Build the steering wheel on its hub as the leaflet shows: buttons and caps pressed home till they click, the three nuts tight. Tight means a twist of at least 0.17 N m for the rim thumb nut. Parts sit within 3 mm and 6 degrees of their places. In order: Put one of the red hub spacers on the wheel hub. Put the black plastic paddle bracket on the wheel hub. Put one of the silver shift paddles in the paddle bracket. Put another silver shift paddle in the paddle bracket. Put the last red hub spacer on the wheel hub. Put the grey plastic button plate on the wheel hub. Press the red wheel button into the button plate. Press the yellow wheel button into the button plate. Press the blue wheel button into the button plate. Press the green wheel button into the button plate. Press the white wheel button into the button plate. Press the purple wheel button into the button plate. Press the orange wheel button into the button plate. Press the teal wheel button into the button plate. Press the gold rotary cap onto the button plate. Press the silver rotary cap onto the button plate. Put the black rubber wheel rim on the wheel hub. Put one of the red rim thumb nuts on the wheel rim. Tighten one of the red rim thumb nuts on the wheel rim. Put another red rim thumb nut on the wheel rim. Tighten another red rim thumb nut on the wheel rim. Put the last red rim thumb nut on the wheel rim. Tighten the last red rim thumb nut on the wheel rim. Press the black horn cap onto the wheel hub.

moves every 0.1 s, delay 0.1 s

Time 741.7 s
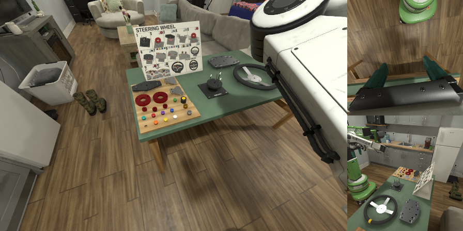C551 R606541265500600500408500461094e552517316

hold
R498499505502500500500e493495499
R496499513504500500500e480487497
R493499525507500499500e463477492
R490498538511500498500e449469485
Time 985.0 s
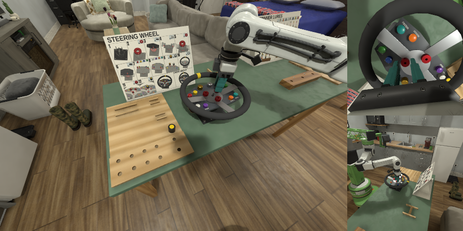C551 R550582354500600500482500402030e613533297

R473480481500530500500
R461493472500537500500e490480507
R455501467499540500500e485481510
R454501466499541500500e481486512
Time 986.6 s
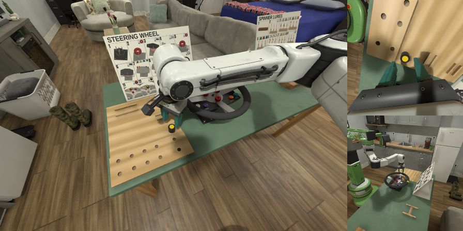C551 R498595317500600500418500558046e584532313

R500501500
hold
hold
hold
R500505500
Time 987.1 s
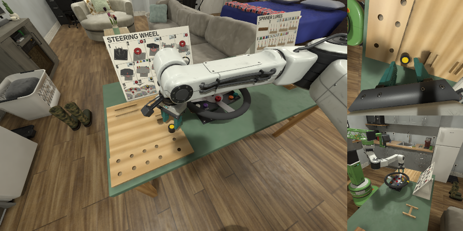C551 R498596317500600500420500561046e584533313

R501511501
R501516501
R501517500e501508499
R500515500e498505500
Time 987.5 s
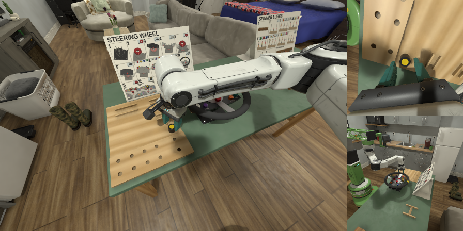C551 R499601317500600500420500560046e584536313

R500511500
R500506500
hold
hold
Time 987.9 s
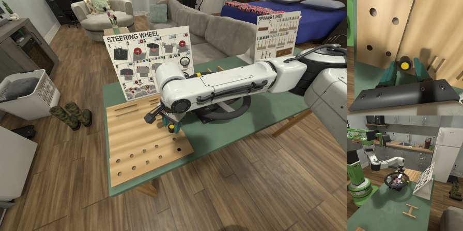C551 R499605317500600500420500560046e584538312

R500499500500500500474
hold
hold
hold
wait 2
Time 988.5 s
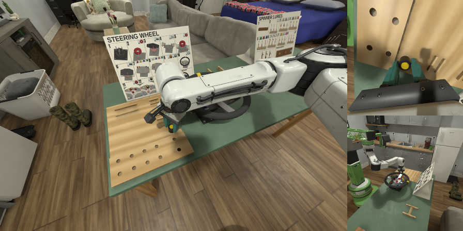C551 R499605317500600500420500560034e584538312

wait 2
R500499499
R500491500
R501481500
R503467502
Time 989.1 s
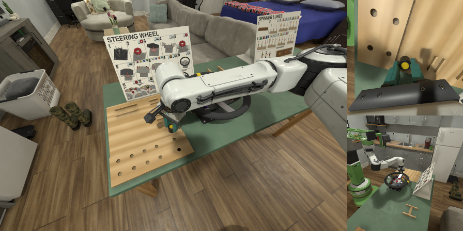C551 R499604317500600500420500560030e584537313

R506457504
R511450508
R517449511e515468494
R523453516e520470491
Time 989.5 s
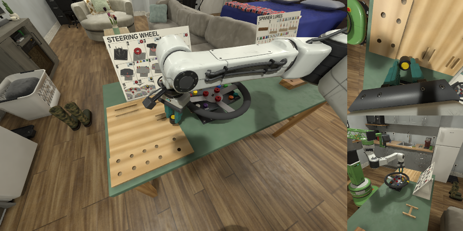C551 R501587319500600500420500560030e587528312

R529460520e524475488
R537472525
R542483528
R545493531
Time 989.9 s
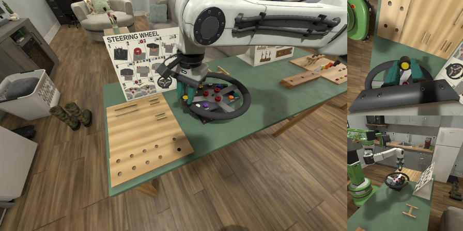C551 R511571326500600500420500560030e597518307

R546498531e528503484
R546501531e524502485
R544503530e521503486
R536510524
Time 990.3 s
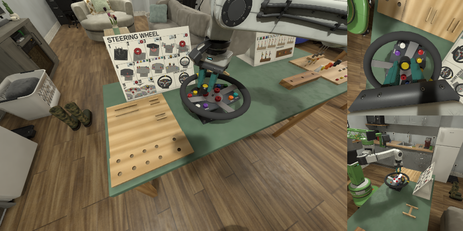C551 R532569340500600500420500560030e608519301

R526517517
R513519509
R505516504
R501510501
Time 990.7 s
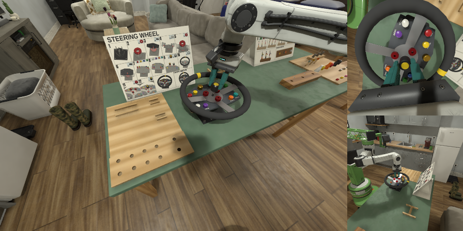C551 R544575348500600500420500560030e613523298

R500505500
hold
hold
hold
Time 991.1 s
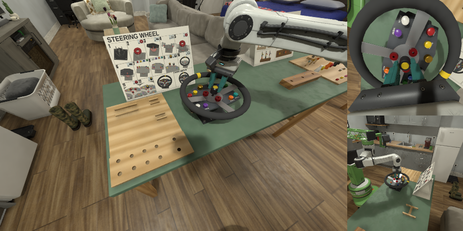C551 R544578348500600500420500560030e613525298

R500501500
R500503500
R500505500
R500505499
R500505500
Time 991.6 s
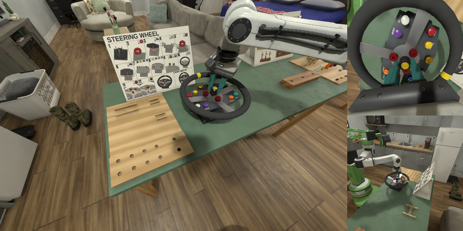C551 R544579348500600500420500560030e613526298

R501505500
R500505500
R500505500
R500505500
